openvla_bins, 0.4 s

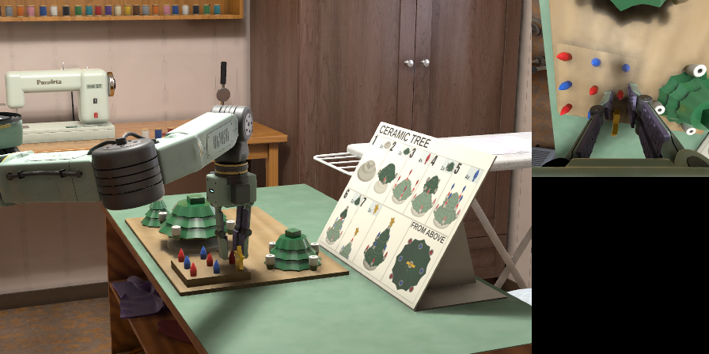R -66 139 1594, 0 98 22, 86 -11 49, 24. Base. Camera 535, 0 -98 -22

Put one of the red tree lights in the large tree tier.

128 134 129 128 128 128 50 128 128 128
